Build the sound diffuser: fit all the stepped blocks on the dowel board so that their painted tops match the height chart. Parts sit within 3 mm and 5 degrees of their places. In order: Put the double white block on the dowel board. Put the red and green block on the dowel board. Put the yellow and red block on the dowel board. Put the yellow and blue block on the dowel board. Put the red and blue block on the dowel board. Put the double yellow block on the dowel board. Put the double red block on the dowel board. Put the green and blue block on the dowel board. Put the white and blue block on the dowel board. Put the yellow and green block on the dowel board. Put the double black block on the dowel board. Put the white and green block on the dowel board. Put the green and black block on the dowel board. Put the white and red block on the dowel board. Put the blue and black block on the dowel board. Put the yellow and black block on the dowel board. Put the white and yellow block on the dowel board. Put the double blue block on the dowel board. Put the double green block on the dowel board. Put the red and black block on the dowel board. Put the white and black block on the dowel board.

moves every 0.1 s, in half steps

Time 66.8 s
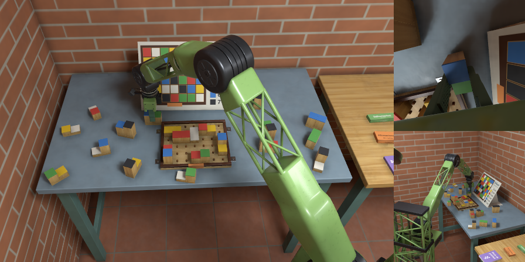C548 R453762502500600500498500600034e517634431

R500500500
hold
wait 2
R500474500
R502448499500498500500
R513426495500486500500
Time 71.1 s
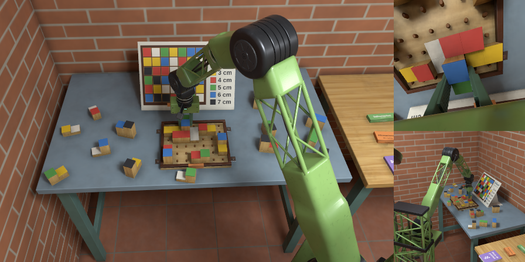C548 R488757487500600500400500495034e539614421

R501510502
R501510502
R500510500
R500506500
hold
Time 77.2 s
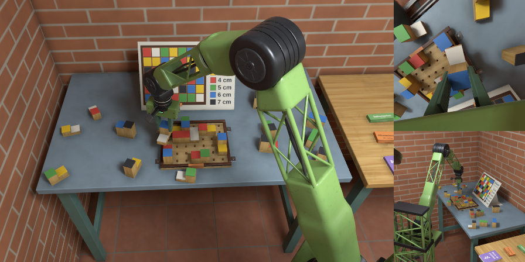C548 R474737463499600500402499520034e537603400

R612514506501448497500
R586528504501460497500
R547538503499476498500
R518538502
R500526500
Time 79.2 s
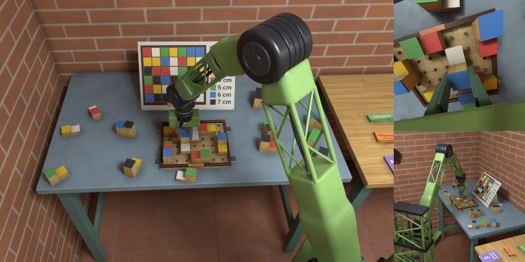C548 R489752464500600500400500495034e541604405

R502512499
R503510501
R501510504
R501512502
R500512500
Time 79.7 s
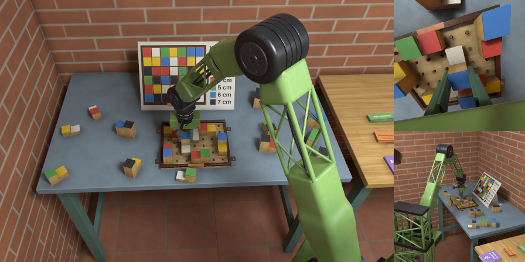C548 R489755464501600499400500495034e540605407

R500510500
R500510500
R500512500
R500510500
hold
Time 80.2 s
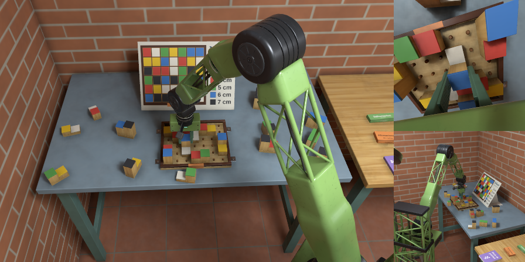C548 R489758464501600499400500495034e539606408

R500500500
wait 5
R500500500500500500510
R500500500500500500509
hold
hold
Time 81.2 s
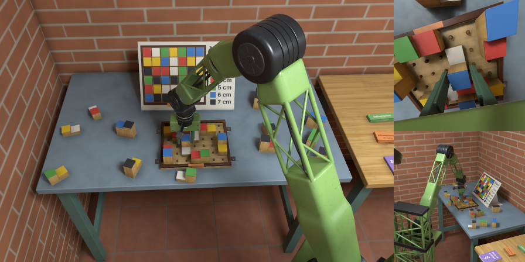C548 R489758464500600499400500495043e539606408

hold
hold
R500476500501500502500
R496452499503498501500
R466440488503494501500
R431450477500490500503
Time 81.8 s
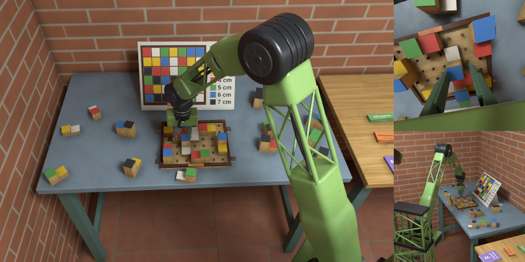C548 R486749463499600501400499493043e541603403

R402468468499486498500
R386486463500482500500
R377502462500480500500
R378502459500480500500
R378504459498480501500
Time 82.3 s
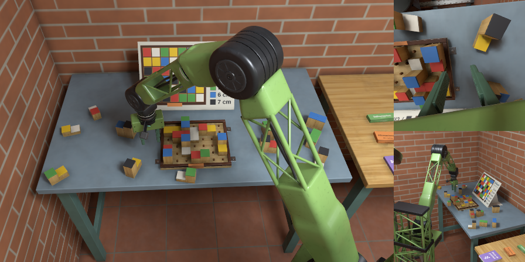C548 R453745453500600501403501475046e526608398

R379504461498482501503
R377504462501482502500
R376504460501480502504
R378502459501480502500
R379504461501480502500
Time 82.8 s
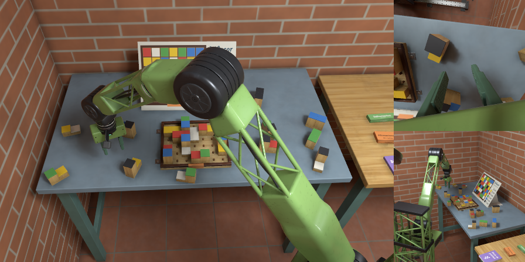C548 R423746444500600501408500460050e506619394

R379504461500482500500
R379504461498482501500
R376504460499480503500
R379504461501480502500
R379506461500482500500
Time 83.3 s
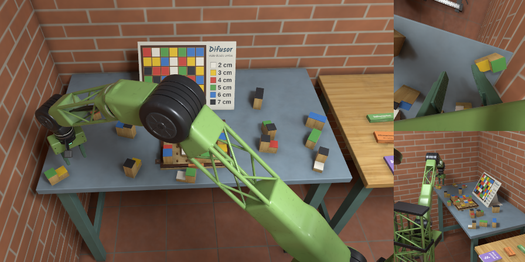C548 R390746433500600500417500444050e486635390

R384508464500482500500
R398512467501484502500
R419518473501488502500
R451528485501492502500
R479532494
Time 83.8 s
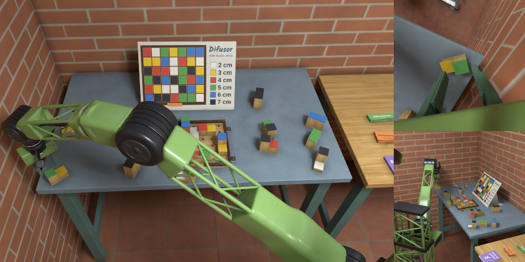C548 R366752426500600501425501434050e469653386

R496520501
hold
hold
R500500500
R500504500
R499520498
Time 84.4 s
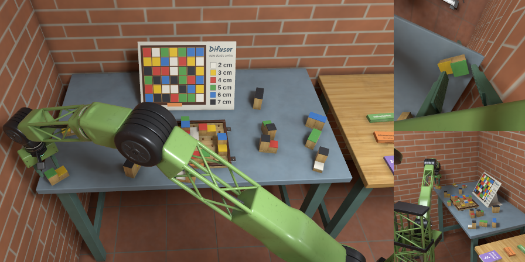C548 R366754426500600501425500434050e469654387

R499536498498500501500
R499540498
R500532500
R500516500
hold
